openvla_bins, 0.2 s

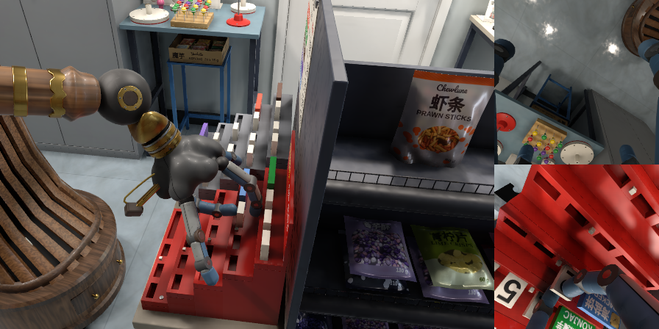R -30 93 709, 54 68 50, 11 -64 76, 195, tips 0 -142 158, -11 0 160, 0 140 160, -46 0 182. L -202 -710 1302, -4 78 62, -29 59 -75, 195, tips 0 110 179, 110 0 179, 0 -110 179, -110 0 179. Camera 665, 4 -78 -62

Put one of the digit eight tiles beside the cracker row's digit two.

126 123 124 128 128 128 255 128 128 128 128 128 128 128 128 128 127 128 127 128 128 128 128 128 128 255 128 128 128 128 128 128 128 128 128 128 128 128
